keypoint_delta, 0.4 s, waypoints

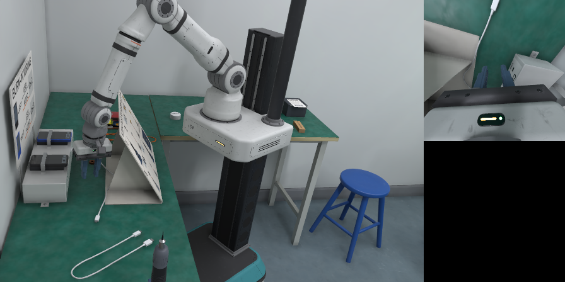R -308 731 1132, -10 99 5, -83 -6 -55, 29. Base. Camera 828, 6 44 89, 99 -13 0

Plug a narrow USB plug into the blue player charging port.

R529506410532498471516504514 B500500500
